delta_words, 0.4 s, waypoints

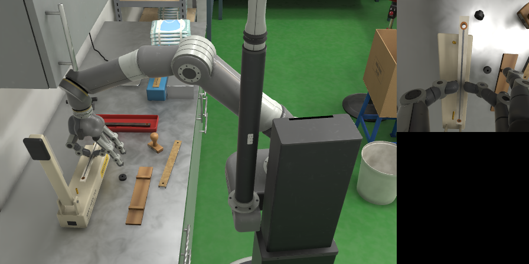R -377 965 1068, 0 100 0, 100 0 -6, 8, tips 0 -20 159, 30 95 176, 0 11 161, -30 98 175. Base. Camera 1980, -1 63 77, 100 2 0

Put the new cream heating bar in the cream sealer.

R left 13 down 2 near 16 tipaway 0 close 8t500512492m500482489r500500500 B500500500
